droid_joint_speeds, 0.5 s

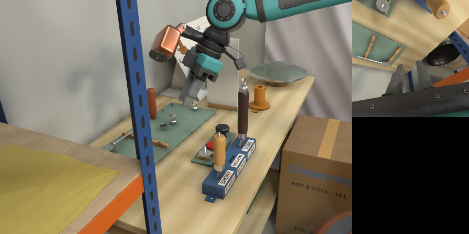R joints -33 -10 113 16 52 -34, 519 356 220, 24 42 -88, -87 50 1, 26. Camera -19 897 545, 66 -61 -44, -70 -71 -6

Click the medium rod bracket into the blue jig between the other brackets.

[0.21, 0.42, -0.45, 0.29, 0.30, -0.68, 0.77]
